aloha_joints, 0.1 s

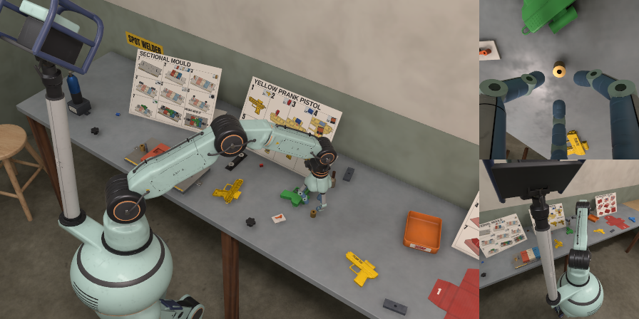R joints 39 51 61 7 62 22, 484 -409 79, -1 1 -100, 44 -90 -1, 42, tips 0 -29 146, 25 15 147, -25 14 147. Torso joints 254. Base. Camera -671 -900 1444, 59 43 -68, 58 -81 0
[0.682, 0.892, 1.059, 0.114, 1.080, 0.385, 0.29, 0.000, -0.029, 0.146, 0.025, 0.015, 0.147, -0.025, 0.014, 0.147, 0.254, 0.000, 0.000, 0.000]

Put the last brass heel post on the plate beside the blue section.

[0.682, 0.894, 1.069, 0.113, 1.060, 0.384, 0.30, 0.000, -0.029, 0.146, 0.025, 0.015, 0.147, -0.026, 0.015, 0.147, 0.254, 0.000, 0.000, 0.000]
